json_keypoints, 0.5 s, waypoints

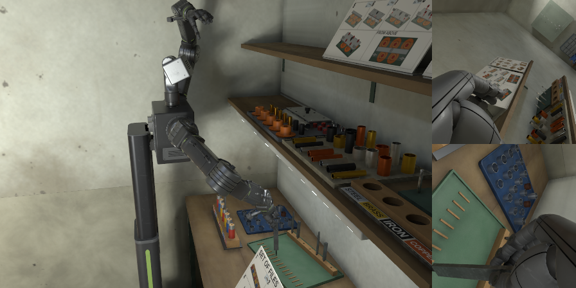R 436 -290 977, 46 -24 -86, 16 97 -19, 0, tips 12 31 104, 19 45 105, 5 44 105, -8 35 47, -18 35 43. L 181 -84 1789, 30 -53 -80, -18 79 -59, 81, tips 13 10 103, 18 -89 104, 3 -90 105, -11 -90 102, -24 -88 86. Base. Camera -72 -1580 1816, 19 93 -32, 98 -20 -2
{"right": {"points": [381.0, -260.5, 1079.8, 434.2, -299.7, 979.1, 437.5, -279.9, 975.2], "thumb": [12.3, 31.4, 104.0], "index": [18.9, 44.8, 105.1], "middle": [4.5, 44.2, 105.0], "ring": [-8.5, 35.0, 47.4], "little": [-18.3, 35.1, 42.8]}, "left": {"points": [145.9, -21.2, 1884.2, 172.1, -44.9, 1759.0, 190.7, -124.0, 1818.2], "thumb": [12.6, 10.3, 103.3], "index": [17.7, -89.0, 104.3], "middle": [3.3, -89.5, 105.3], "ring": [-10.5, -90.1, 102.1], "little": [-23.7, -87.9, 85.7]}, "base": [0.0, 0.0, 0.000]}

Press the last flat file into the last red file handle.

{"right": {"points": [318.0, -232.0, 1102.4, 377.8, -246.0, 998.9, 373.1, -226.9, 995.5], "thumb": [13.1, 47.4, 98.0], "index": [17.8, 36.2, 102.0], "middle": [4.5, 36.9, 100.6], "ring": [-8.6, 35.2, 47.4], "little": [-17.8, 34.2, 43.5]}, "left": {"points": [146.0, -20.9, 1884.6, 172.2, -44.6, 1759.4, 190.8, -123.7, 1818.7]}, "base": [-1.0, 0.1, 0.000]}
